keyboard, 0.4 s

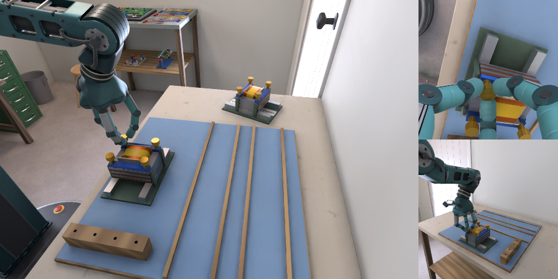R -213 354 445, 13 99 -6, 91 -14 -38, 13, tips 0 -15 152, 12 7 151, -13 7 152. Base. Camera 455, -2 64 77, 100 3 0

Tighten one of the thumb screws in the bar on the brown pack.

> d1 e50 x13
